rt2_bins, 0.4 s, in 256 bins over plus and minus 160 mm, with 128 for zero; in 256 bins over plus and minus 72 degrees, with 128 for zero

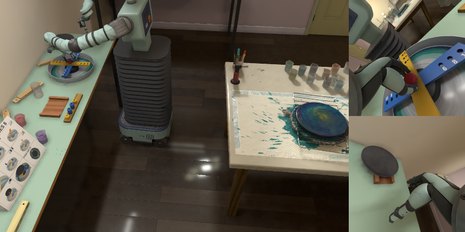R 474 -140 165, 0 1 -100, 71 -70 0, 81, tips 13 -10 103, 18 89 104, 3 90 105. L 485 175 80, 0 0 -100, 98 18 0, 33, tips 15 -17 104, 18 -62 105, 3 -63 105. Base. Camera -535 1916 1376, 10 -70 -71, -99 -14 0

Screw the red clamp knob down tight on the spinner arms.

0 128 128 128 128 128 128 0 128 128 128 128 128 128 128 128 128 128 128 127 128 128 129 118 127 132 128 128 125 128 128 126 128 128 128 128
